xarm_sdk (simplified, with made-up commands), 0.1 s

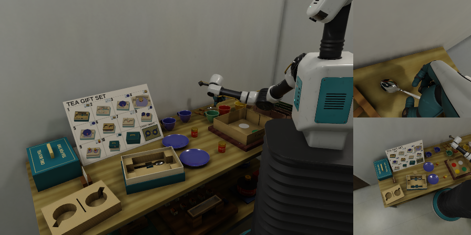R 421 -626 32, 1 2 -100, -13 -99 -2, 12, tips 17 27 107, 18 64 108, 6 44 75, -9 40 66, -22 39 60. Base. Camera 289 892 673, 23 -87 -43, -97 -25 -3
arm.set_servo_cartesian([421.2, -626.2, 32.2, -178.7, -0.1, -7.7])
arm.set_gripper_position(107)
arm.move_thumb(16.8, 26.8, 106.6)
arm.move_index(17.6, 64.2, 108.1)
arm.move_middle(5.9, 43.6, 74.6)
arm.move_ring(-9.5, 39.9, 66.4)
arm.move_little(-21.6, 39.4, 59.7)
base.move(0.0, 0.0, 0.0)

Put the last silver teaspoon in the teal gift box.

arm.set_servo_cartesian([420.7, -629.2, 28.6, -179.3, 0.1, -3.3])
arm.set_gripper_position(59)
arm.move_thumb(17.2, 31.4, 106.6)
arm.move_index(18.0, 60.2, 108.1)
arm.move_middle(5.9, 43.7, 74.8)
arm.move_ring(-9.5, 39.9, 66.5)
arm.move_little(-21.5, 39.4, 59.8)
base.move(0.0, 0.1, 0.0)
